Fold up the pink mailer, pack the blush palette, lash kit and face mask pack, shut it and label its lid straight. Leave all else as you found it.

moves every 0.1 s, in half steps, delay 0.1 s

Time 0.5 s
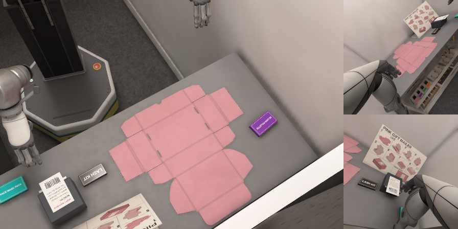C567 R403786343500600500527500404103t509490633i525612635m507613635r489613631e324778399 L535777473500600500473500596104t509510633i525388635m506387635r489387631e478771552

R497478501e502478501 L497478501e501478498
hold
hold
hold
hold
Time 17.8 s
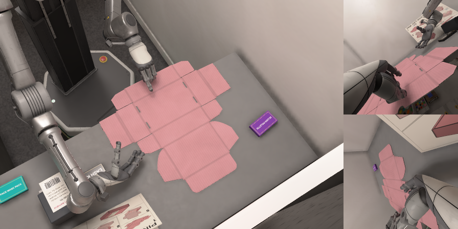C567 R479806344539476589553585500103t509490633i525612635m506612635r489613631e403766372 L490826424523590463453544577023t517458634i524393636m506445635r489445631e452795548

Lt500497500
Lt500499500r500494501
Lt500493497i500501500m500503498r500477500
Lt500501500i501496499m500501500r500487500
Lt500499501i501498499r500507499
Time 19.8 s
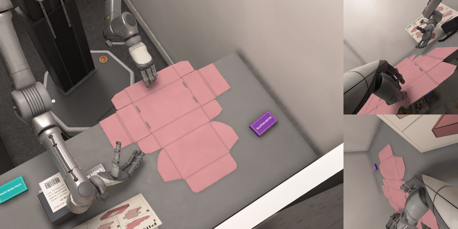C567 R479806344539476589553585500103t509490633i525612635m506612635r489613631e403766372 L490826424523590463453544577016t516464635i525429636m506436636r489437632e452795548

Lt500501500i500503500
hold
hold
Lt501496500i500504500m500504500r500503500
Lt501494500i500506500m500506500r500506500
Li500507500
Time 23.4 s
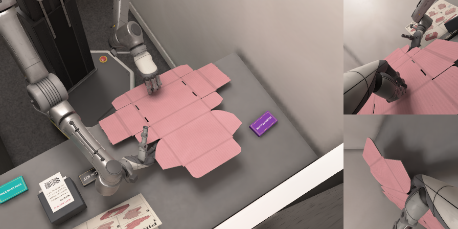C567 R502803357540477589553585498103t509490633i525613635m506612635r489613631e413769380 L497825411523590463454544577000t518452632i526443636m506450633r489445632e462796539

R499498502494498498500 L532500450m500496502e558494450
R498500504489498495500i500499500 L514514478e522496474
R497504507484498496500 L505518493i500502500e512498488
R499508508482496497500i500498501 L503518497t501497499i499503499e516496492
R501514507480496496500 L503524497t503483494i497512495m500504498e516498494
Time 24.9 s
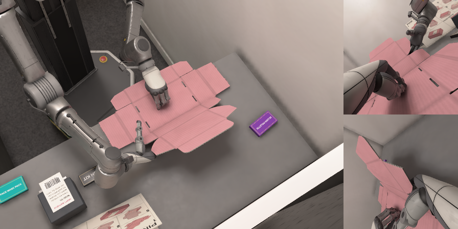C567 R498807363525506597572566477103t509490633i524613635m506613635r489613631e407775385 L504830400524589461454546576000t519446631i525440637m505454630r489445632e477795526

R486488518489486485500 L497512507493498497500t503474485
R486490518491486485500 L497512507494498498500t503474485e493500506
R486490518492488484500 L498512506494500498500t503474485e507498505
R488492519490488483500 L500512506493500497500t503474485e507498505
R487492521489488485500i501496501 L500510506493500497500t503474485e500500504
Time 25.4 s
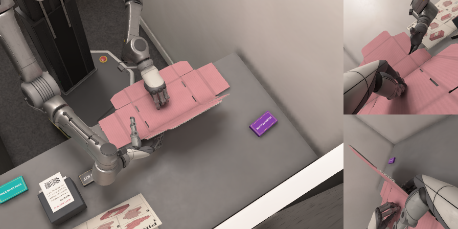C567 R494805367515513598583553480103t509490633i525611635m506612635r489613631e404778386 L504830400528585456456552573000t519446631i525440637m505454629r489445632e475795528

R484492522491488485500i501497501 L500508506493500497500t502476486i494528488r500503500
R484494524492486484500 L500508506493500497500t504484491i495524491m501499502
R484494522491486485500i501499500 L500508506491500496500t502492495i496518493m501497503
R484492528493488486500i501499500 L500508506489500495500t500499498i498512496m501494504
R481488540498490488500 L498508506488500493500t499505500i499507498m501493505
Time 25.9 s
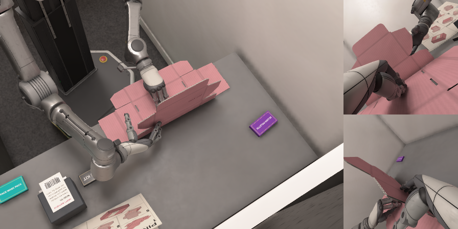C567 R489804372506521598591539486103t509490633i525609636m506612635r489613631e401780389 L504830400531580449458559569000t519449632i526442637m506455630r489448632e473795530

R480486548503490493500i501502500e471516512 L498508506485500489500t499505500i499506498
R477494549504490495500i501504499e467512506 L498508506484500491500i499505498
R478506543504492495500i500505498e475510509 L498508504486502492500t500499500i498506498
R482512534504492495500i499503499 L498508504i498506498
R487514527503494497500r500497501 Lt500497500
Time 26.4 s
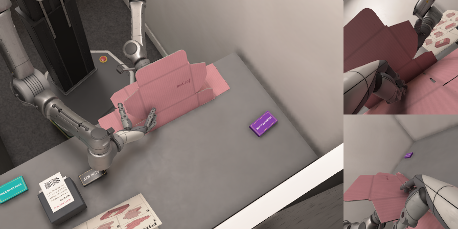C567 R484803383500520598594533493103t509490633i526610636m506612635r489616631e393784393 L503830401537570440464571560000t518452631i526445636m506454630r489448632e476795531

R490514520503496497500
R492510514501496498500r500496501 Li498507498
R495504507
Lt500497500
Rr499496501 Lt500497500i497508497
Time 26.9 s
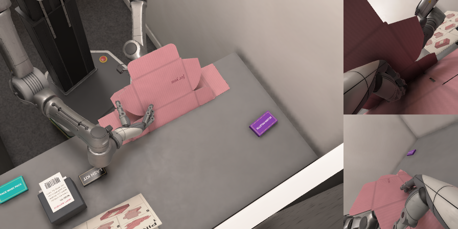C567 R482806387498519598595531496103t509490633i525611635m506612635r490614631e392786395 L503830401537571440464571560000t518451632i527444636m506454630r489448632e477794531

Lt500497500
R501496498 Lt500498500
R506488490501502503500r498496501 Lt500498500
R514482478498506504500 Lt500498500
R521482465498508506500r499497501 Lt500498500
R525488456497508507500r499499501 Lt500498499
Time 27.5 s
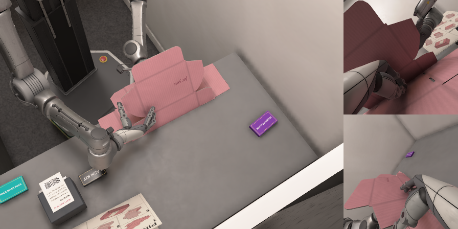C567 R484803383500520598594532493103t509490633i525611635m506612635r488611632e393785393 L503830401537571440464571560000t519450633i527443637m506453631r489448632e477794531

R525500452497508507500 Lt500499499
R523510451498512510500r499500500 Lt500499499
R522510457506516518500r500501500 Lt500499500
R524508464512518522500r501502499 L499498502t499500500i497508497m500494503r500499500e492502499
R523506471513518521500 L498480504t498508501i498500499m501489504r499492501
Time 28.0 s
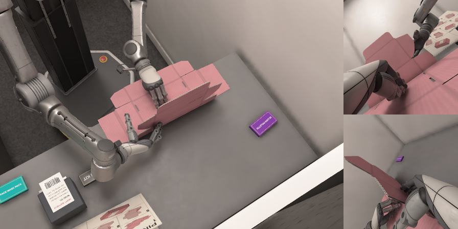C567 R491805370509518598589544484103t509490633i525611635m507612635r488611632e399779386 L503830401537571440464571561000t519450633i527443637m506452631r489448632e477794531

R519506475510514517500 L493464521t497518502i499489500m501477505r500486501
R514506482506510511500r500501500 L483466560t496523502i500489499m501475504r500483500
R509502489502506505500 L479474591494500498500i499485499r500482500
R503500497501502503500 L479484597484500491500m499492499r500489499
R502498501 L480492594474500485500i499494500
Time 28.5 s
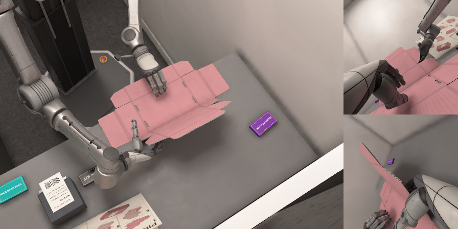C567 R495806364516511598581555480103t509490633i525611635m507612635r489614631e404775382 L500823414538569438464573559028t515472634i525429635m507427636r489427632e472794544

L482498590469500481500
L481504587469500481500
L479514587469500481500
L483530577468502482500
L490558554472502484500
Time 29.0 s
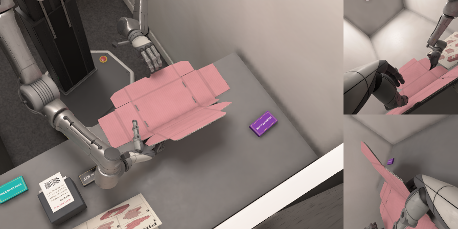C567 R496806364516512598581555480103t509490633i525611635m507612635r489614631e405774382 L496823437548542423478591536032t515473634i525425636m506425635r489424631e482787560

L494566530479502487500
L495540513488500493500
hold
hold
L498500504
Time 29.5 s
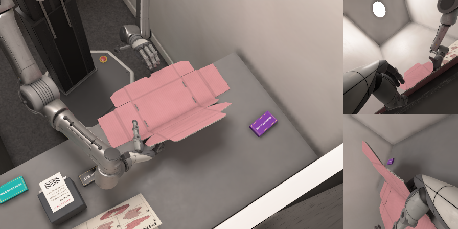C567 R496806364516512598581555480103t509490633i525611635m507612635r489614631e405774382 L495833443550527418486596523032t515473634i525425636m506425635r489424631e482789554

hold
hold
R500498500
R498498499
hold
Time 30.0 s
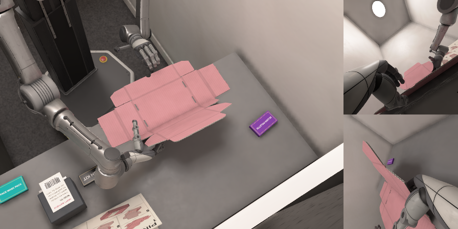C567 R496806364516512598581555480103t509490633i525611635m507612635r489614631e405774382 L495833443550527418486596523032t515473634i525425636m506425635r489424631e482789554

hold
hold
L514498476500502500500t501496500i500503500m500502500r500503500
L532498450500504500500t501493500i500506500m500504500r500505500
R500500500 L540500441500504500500r500505500
L538498446502504501500t501495500i500506500m500504500r500505500
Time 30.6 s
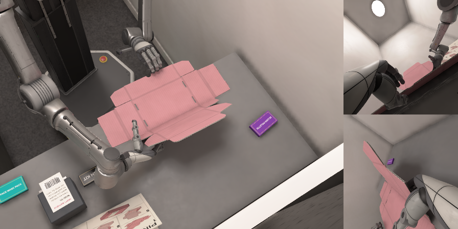C567 R496806364516512598581555480103t509490633i525611635m507612635r489614631e405774382 L499833438549527417486596523027t515470634i525428636m506427635r489427631e485789550

L521496470t501496500i500506500m500504500r500505500
L506496492504502502500t501496500i500506500m500504500r500505500
L497494501t501496500i500506500m500504500r500505500
L498494504504500502500t501496500i500506500m500504500r500505500
L499496502t501496500i500506499m500504500r500505500
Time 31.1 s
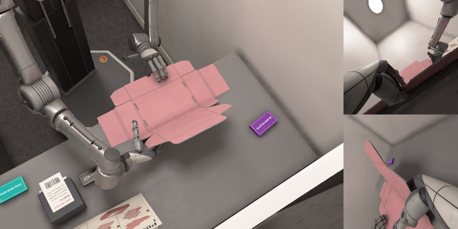C567 R496806364516512598581555480103t509490633i525611635m507612635r489614631e405774382 L504832430547529417486596526012t516463634i525437636m506433635r489435631e489789544

L500496500502500501500t501495500i500506499m500504500r500505500
L498496499504500502500t501495500m500504500r500505500
L498494499506500502500t500500499i500499500m500504500r500505500e495500511
L500490500516500509500t500501499i500500499m500504500
Ri500502499 L501488498526500515500m500504500
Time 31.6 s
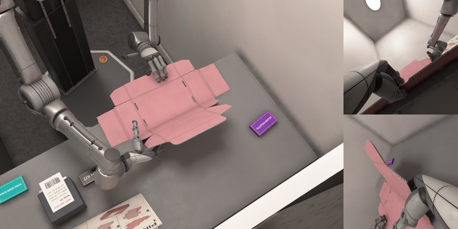C567 R496807364516512598581555480103t509490633i525611635m507612635r489614631e405774382 L504832430546533418484594529003t517460635i525442636m506439635r489442632e488789547

Ri500501500 L503484497532500518500m500504500
R497498503i500502500 L502484496533500520500t501493498i499502499m500501499
R489504500498506499500 L502484494533500520500t502478492i498510496m500504497r500503499
R481510499497514501500 L501484492534500518500t504466485i496517493m500508495r500505498
R477510499498516504500 L500486496532498518500t504466483i496519491m500511494r500507497
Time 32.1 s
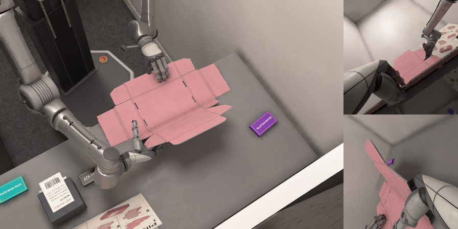C567 R495807364518512598581555478103t509490633i525612635m507612635r489614631e403775382 L505829429539562432469578554002t517459633i525442635m506441635r489443632e485787557

R476508501498514504500 L497486501528498516500t504468484i497519491e409522499
R477510503497514501500i500501500 L497486503526498515500t503468484e451512493
R479512504497514501500 L497490501527498518500t503468484e521500487
R480510507499514502500 L497496501533498520500t503468484
R480510507498516504500 L497498501537498520500t503468484
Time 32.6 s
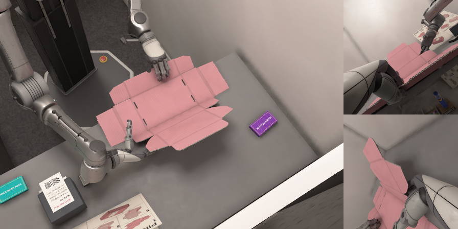C567 R490810363531515594576556466103t509490633i525612635m507612635r489614631e393782389 L504826428528582451459557571000t517458633i523443635m507442634r488444631e473790558

R477508508497516503500 L496498500537498520500t503468484
R476508512497516501500 L496496500536496522500t503468484
R475508513497516501500 L496494500536496522500t503468484
R477508514497516501500 L496494498536498522500t503468484
R479506515497516501500 L499496497536498524500t503468484
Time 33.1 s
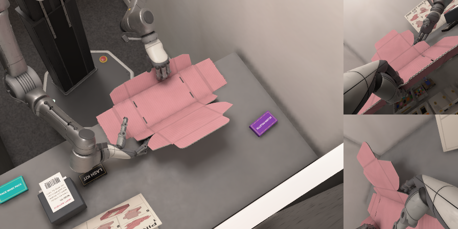C567 R484813365545518587568557453103t509490633i525613635m507612635r489614631e384789399 L503825429512597480450523583000t517458633i523443635m507442634r488444631e493786548

R478506517498516504500 L500498496536498524500t503468484e551486435
R478506517498516504500 L499498497529498519500t502468484
R480506518497514501500 Lt502468484
R482504516497512501500e474508526 Lt502468484
Re482504508 L499498502502500501500t502468484
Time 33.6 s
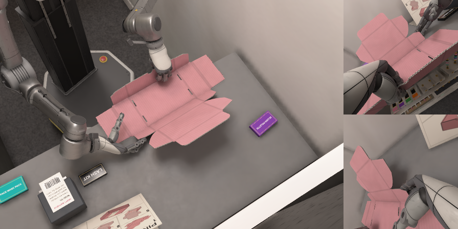C567 R479816369557522579558557442103t509490633i525613635m507612635r489614631e376793411 L502825429497600505448494585000t517458633i523443635m507442634r488445631e503784536

L499498502t502468484
Ri500499500 Lt502468484
Lt502469484
Lt502468484
R499496502 Lt502469484
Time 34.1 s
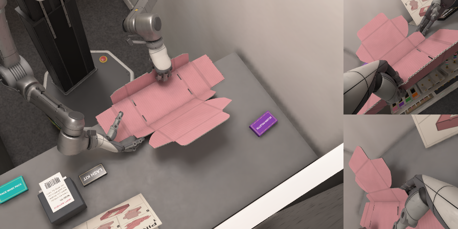C567 R478816369559522577557557440103t509490633i525612635m507612635r489614631e373794412 L502825429497600506448494585000t517458633i523443635m507443634r488445631e503784535

R505492504501496498500 Lt501469485
R504484510500494496500 Lt501469485
R492476520500498496500 Lt501469485
R484470532500502496500e463502515 Lt501469485
R488468545499502493500e458502517 Lt501469485
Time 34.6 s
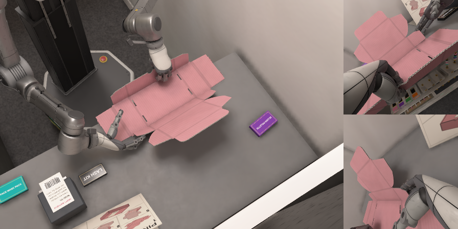C567 R478813371558521579559556442103t509490633i525613634m507612635r489614631e373794412 L502825429497600506448494585000t517458633i523443635m507443634r488445631e503784536

R499470549499502491500e475504529 Lt501469485
R514474549499504491500e484504524 Lt501469485r500506497
R527480548499504493500i501498500e490502513 Lt501469485
R537490546499502493500i501497501e496500505 L500500500t501469485r501504498
R544498540499502491500i501495502e507500499 Lt500469485
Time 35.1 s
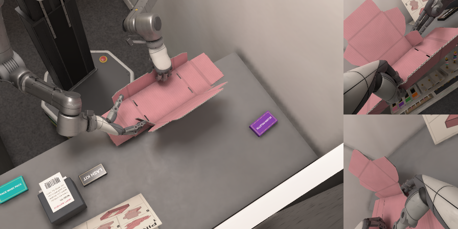C567 R480806384562519576560551439103t509490633i524614634m506613635r489614631e365795418 L502825430497600505448494585000t517458633i523443635m507443634r488447630e503784536

R548508531501504492500i500492503e518502499 Lt500469484
R546514519500504494500i500498501e519500491 Lt500469485r500502499
R537516509500502496500i499501500e517498485 Lt500469485
R527516503500502496500i499504499e516498492 Lt500469485
R517512501i499503499e514500497 Lt500469485
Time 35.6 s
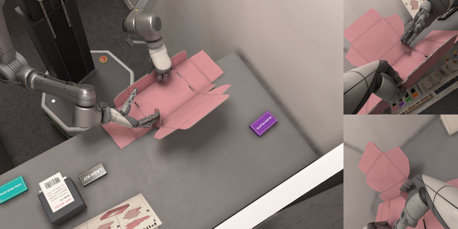C567 R492808390565515575562547437103t509490633i525609636m507612635r489613631e368795417 L502825430497600506448494585000t517458633i523443635m507444634r489448630e503784535

R508506501499502497500i500502499m500501500e508500501 Lt500469484i498519490
Lt500469484
R493494501499500502500 Lt500469485i497519491
R478486502500498504500 Lt500469485i496517492
R460480496502498505500 Lt500469485i495516493r500501500
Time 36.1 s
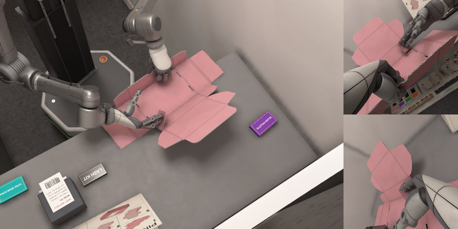C567 R495810390566514574562546436103t509490633i524608636m507612636r489613632e369795417 L503825430497600506447494585000t517458633i526443635m507444634r489448630e503784535

R443476485501496507500 Lt500468484i495515493
R434486487 Lt500469485i497518491r500502499
R433508509500498500500 Lt500469485r500503499
R436522528500500496500 Lt500469485i497519491
R438528535500502494500 Lt498469484i501522488m499507496r500502499
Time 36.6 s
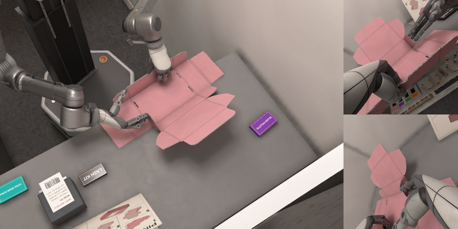C567 R480807389564517575561549437103t509490633i524607636m507613635r489613632e357793416 L502825429497600506448494585000t517458633i519443634m507444634r489447630e503784535

R436528534500504494500 Lt498469484i500521489m499508496
R434526529500504496500 Lt499468484i496515493
R432522523498502495500 Lt499468484m499507497
R428516516499502493500 Lt498468484i497516492
R426510512500502494500e442480530 Lt498468485i497517492
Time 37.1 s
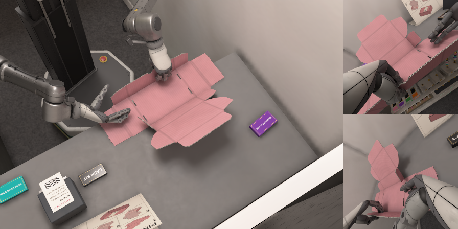C567 R462815397567514573561545435103t509490633i524607636m507613635r489613632e340790428 L502825430497600506448494585000t517458633i524443634m506444634r489446630e503784535

R426506512500502496500e444478531 Lt498469484i499519490m500508496
R432504523500502496500 Lt498469485i500521490
R439502537500504494500 Lt498468485i496514494
R454502552500504494500 Lt498468485i497514494
R475500565499502493500 Lt498468484i497515493
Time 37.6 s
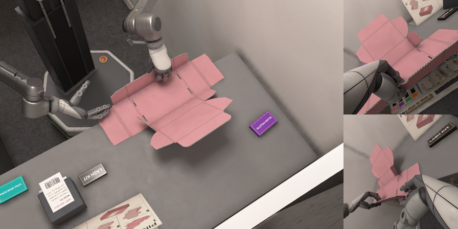C567 R443817402570511571561542433103t509490633i524607636m507613635r489613632e324784438 L502825429497600506448494585000t517458633i524444634m506444634r489446630e503784535

R491500557 Lt498468485
R500500530501500498500 Lt498468484i496514493
Lt498468484i497515492
Lt498468484m499508495
Lt498468484i497515493
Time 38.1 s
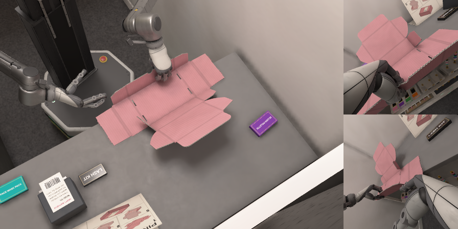C567 R440817413571509569561540432103t509490633i524607636m507613635r489613632e321781448 L502825430497600506448494585000t517458633i525444634m506444634r489446630e503784535

R508498512498500499500 Lt498468485i496512495
R532500533499502497500 Lt498468484i495511495
R543498531500502496500 Lt498468484
R539494501 Lt497469485i495514494
R531490474 Lt497469484i496515493
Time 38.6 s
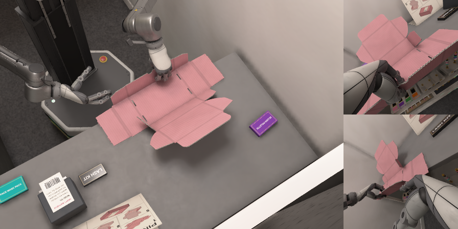C567 R446817417572508569562538431103t509490633i524607636m507613635r489613632e325783451 L502825430497600506448494585000t517458633i526443634m506444633r489446631e503784535

R526490459501500498500 Lt497469485i496516493r500503499
R530488459499498497500e531518463 Lt497469485
R541488465e541520465 Lt497469485i497517492
R550488478499498497500i501507498e545522471 Lt497469485i498520491
R558488492499498497500i501508498e550522478 Lt496469485i497518491r500502499
